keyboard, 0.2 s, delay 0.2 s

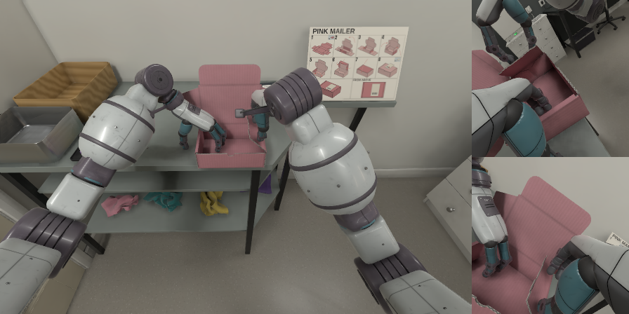R 73 403 523, -1 98 21, -9 -21 97, 51, tips 23 23 154, 29 94 155, 6 94 154. L -117 502 545, -4 100 3, -100 -4 -1, 91, tips 21 -3 153, 30 -113 154, 6 -115 154. Base. Head 0 46. Camera 527, 0 72 70, 100 0 0

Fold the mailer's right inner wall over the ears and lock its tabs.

R> d35 f14 w2 q2 z2 thumb -2 0 0 L> z2
